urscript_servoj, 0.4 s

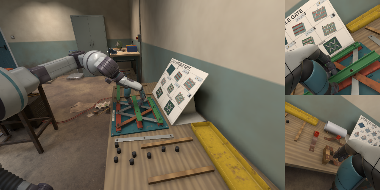R joints 139 58 -76 130 75 -93 71, 629 -171 171, 0 0 -100, 100 0 0, 119, tips 21 -14 152, 30 130 154, 6 130 155. L joints -13 100 56 125 61 -73 68, 674 424 61, 7 1 -100, -94 -33 -7, 19, tips 22 -38 153, 34 -77 154, 9 -77 155. Torso joints 269. Camera 826 -196 424, -16 89 -43, 99 17 -2
servoj([2.4229, 1.0075, -1.3275, 2.2755, 1.3148, -1.6197, 1.2337]) # right
rq_move(0) # right
set_thumb([0.021, -0.014, 0.152]) # right
set_index([0.030, 0.130, 0.154]) # right
set_middle([0.006, 0.130, 0.155]) # right
servoj([-0.2273, 1.7371, 0.9729, 2.1900, 1.0669, -1.2718, 1.1918]) # left
rq_move(215) # left
set_thumb([0.022, -0.038, 0.153]) # left
set_index([0.034, -0.077, 0.154]) # left
set_middle([0.009, -0.077, 0.155]) # left
set_torso([0.269])

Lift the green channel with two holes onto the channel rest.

servoj([2.4234, 1.0068, -1.3274, 2.2762, 1.3150, -1.6206, 1.2348]) # right
servoj([-0.1803, 1.6209, 0.9682, 2.1724, 1.0787, -1.2799, 1.0485]) # left
rq_move(247) # left
set_thumb([0.025, -0.067, 0.142]) # left
set_index([0.032, -0.062, 0.149]) # left
set_middle([0.008, -0.061, 0.148]) # left
